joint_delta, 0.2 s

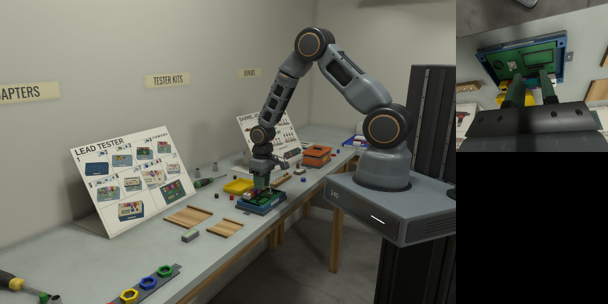R joints 56 40 116 0 24 0, 281 -330 86, 0 0 -100, 83 56 0, 29. Torso joints 584. Base. Camera 792 707 540, -33 -90 -28, -94 35 -1

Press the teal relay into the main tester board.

R488507501504487508471 B500500500
